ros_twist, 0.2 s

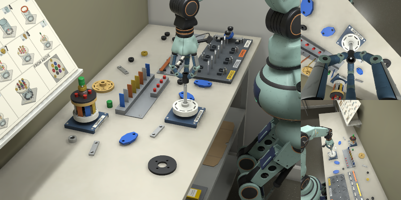R 337 265 181, -1 -1 -100, 8 100 -1, 19, tips 0 -17 146, 15 8 146, -15 9 145. Base. Camera 232 1721 977, 13 -84 -52, -99 -13 -4

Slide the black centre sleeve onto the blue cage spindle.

twist: {linear: {x: 0.000, y: 0.000, z: -0.138}, angular: {x: 0.00, y: 0.00, z: 0.00}}
gripper: {position: 0.004}
thumb: {thumb_x: 0.000, thumb_y: 0.000, thumb_z: 0.000}
index: {index_x: 0.000, index_y: 0.000, index_z: 0.000}
middle: {middle_x: 0.000, middle_y: 0.000, middle_z: 0.000}
cmd_vel: {linear: {x: 0.000, y: 0.000}, angular: {z: 0.00}}
